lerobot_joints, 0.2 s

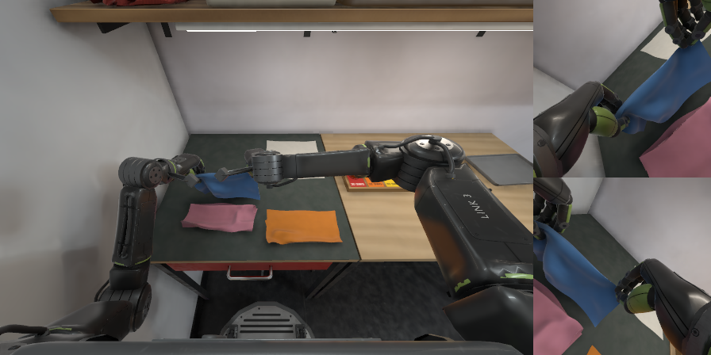R joints 84 17 -98 103 -147 73 -95, 516 45 956, 20 5 -98, 95 23 20, 0, tips 16 47 121, 21 55 125, 4 55 125, -12 52 121, -27 53 109. L joints 18 17 -1 117 25 -86 -3, 512 226 938, 18 -5 -98, -95 25 -19, 0, tips 16 -42 123, 21 -57 126, 4 -56 125, -13 -51 122, -28 -53 109. Torso joints 447. Base. Head 0 49. Camera 102 1 1414, 66 0 -75, 0 -100 0
{"right_j1.pos": 83.8, "right_j2.pos": 16.9, "right_j3.pos": -97.8, "right_j4.pos": 103.5, "right_j5.pos": -147.2, "right_j6.pos": 72.7, "right_j7.pos": -94.9, "right_grip.pos": 0, "right_thumb_x.pos": 16.4, "right_thumb_y.pos": 47.2, "right_thumb_z.pos": 121.1, "right_index_x.pos": 21.0, "right_index_y.pos": 55.3, "right_index_z.pos": 125.1, "right_middle_x.pos": 4.4, "right_middle_y.pos": 55.0, "right_middle_z.pos": 124.9, "right_ring_x.pos": -12.3, "right_ring_y.pos": 51.6, "right_ring_z.pos": 121.3, "right_little_x.pos": -27.2, "right_little_y.pos": 53.3, "right_little_z.pos": 109.5, "left_j1.pos": 18.5, "left_j2.pos": 16.6, "left_j3.pos": -0.6, "left_j4.pos": 116.6, "left_j5.pos": 24.9, "left_j6.pos": -85.5, "left_j7.pos": -2.8, "left_grip.pos": 0, "left_thumb_x.pos": 16.0, "left_thumb_y.pos": -42.1, "left_thumb_z.pos": 122.8, "left_index_x.pos": 21.2, "left_index_y.pos": -57.0, "left_index_z.pos": 125.6, "left_middle_x.pos": 3.9, "left_middle_y.pos": -56.1, "left_middle_z.pos": 125.3, "left_ring_x.pos": -12.5, "left_ring_y.pos": -50.7, "left_ring_z.pos": 121.8, "left_little_x.pos": -27.7, "left_little_y.pos": -53.0, "left_little_z.pos": 109.1, "t1.pos": 447.5, "forward.pos": 0.0, "left.pos": 0.0, "turn_left.pos": 0.0, "pan.pos": -0.1, "tilt.pos": 48.7}

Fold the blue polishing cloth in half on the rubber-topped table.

{"right_j1.pos": 83.2, "right_j2.pos": 15.8, "right_j3.pos": -97.9, "right_j4.pos": 98.3, "right_j5.pos": -144.1, "right_j6.pos": 69.4, "right_j7.pos": -98.0, "right_grip.pos": 0, "right_thumb_x.pos": 16.6, "right_thumb_y.pos": 52.1, "right_thumb_z.pos": 119.1, "right_index_x.pos": 20.1, "right_index_y.pos": 49.5, "right_index_z.pos": 122.7, "right_middle_x.pos": 4.6, "right_middle_y.pos": 52.4, "right_middle_z.pos": 123.7, "right_ring_x.pos": -12.3, "right_ring_y.pos": 51.5, "right_ring_z.pos": 121.3, "right_little_x.pos": -27.2, "right_little_y.pos": 53.2, "right_little_z.pos": 109.5, "left_j1.pos": 21.0, "left_j2.pos": 16.4, "left_j3.pos": -2.0, "left_j4.pos": 111.2, "left_j5.pos": 24.5, "left_j6.pos": -85.1, "left_j7.pos": -3.4, "left_grip.pos": 0, "left_thumb_x.pos": 16.4, "left_thumb_y.pos": -51.5, "left_thumb_z.pos": 119.3, "left_index_x.pos": 20.5, "left_index_y.pos": -48.1, "left_index_z.pos": 122.5, "left_middle_x.pos": 4.3, "left_middle_y.pos": -53.4, "left_middle_z.pos": 123.6, "left_ring_x.pos": -12.6, "left_ring_y.pos": -50.7, "left_ring_z.pos": 121.8, "left_little_x.pos": -27.6, "left_little_y.pos": -53.0, "left_little_z.pos": 109.1, "t1.pos": 447.5, "forward.pos": -0.2, "left.pos": 0.0, "turn_left.pos": 0.0, "pan.pos": -0.1, "tilt.pos": 48.7}
